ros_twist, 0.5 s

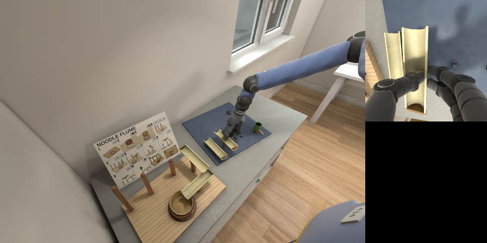R 658 -332 870, 0 32 -95, -25 -92 -31, 0, tips 0 -12 176, 15 9 178, -15 10 177. Base. Camera 279 275 1678, 59 -41 -69, -62 -78 -7

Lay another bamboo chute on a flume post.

twist: {linear: {x: 0.000, y: 0.011, z: 0.036}, angular: {x: -0.01, y: 0.01, z: -0.04}}
gripper: {position: 0.000}
thumb: {thumb_x: 0.000, thumb_y: 0.000, thumb_z: 0.000}
index: {index_x: 0.000, index_y: 0.000, index_z: 0.000}
middle: {middle_x: 0.000, middle_y: 0.000, middle_z: 0.000}
cmd_vel: {linear: {x: 0.000, y: 0.000}, angular: {z: 0.000}}
